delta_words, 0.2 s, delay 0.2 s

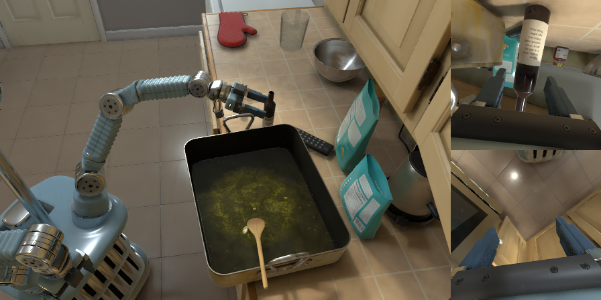R -374 897 328, 0 100 0, 42 0 91, 94. L 128 802 892, 94 25 -22, 22 0 97, 64. Camera 1820, 0 75 66, 100 0 0

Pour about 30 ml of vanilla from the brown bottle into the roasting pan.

L right 33 down 9 near 7 tipaway 0 close 3
